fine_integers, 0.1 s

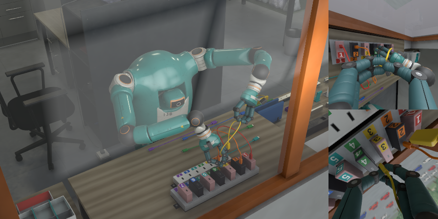R 608 -65 127, 45 28 -85, 38 80 46, 0, tips 0 -5 141, 12 10 146, -12 -8 141. L 582 40 284, 24 -66 -71, -6 -74 67, 0, tips 0 7 129, 12 -4 130, -12 -3 130. Base. Camera 1536 -899 1233, -71 43 -55, 54 84 -4
60819,-6486,12738,6933,26137,5629,0,0,-471,14139,1151,1027,14563,-1152,-787,14131,58193,4008,28356,23822,384,3139,0,0,700,12916,1151,-363,13021,-1152,-272,13029,0,0,0

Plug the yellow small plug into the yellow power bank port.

61538,-4455,12241,7398,25946,5643,0,0,2397,12021,1152,-1918,12863,-1152,-2636,12773,59440,6395,26956,23822,389,3151,0,0,-470,12078,1151,613,12392,-1151,713,12405,1,-2,0
